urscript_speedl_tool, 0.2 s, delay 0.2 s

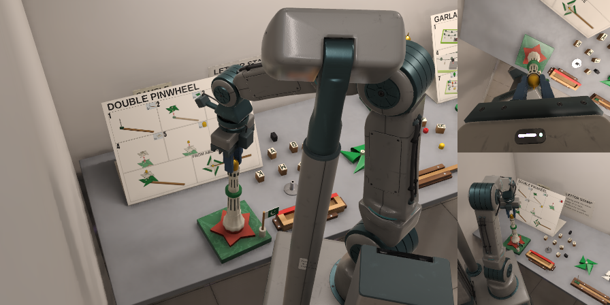R 3 848 841, 0 100 0, 55 0 84, 24. Camera 1116, -1 70 72, 100 1 0

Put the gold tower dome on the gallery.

speedl(in_tool([0.000, 0.000, 0.000, 0.00, 0.00, 0.00]), a=5)
rq_move(106)
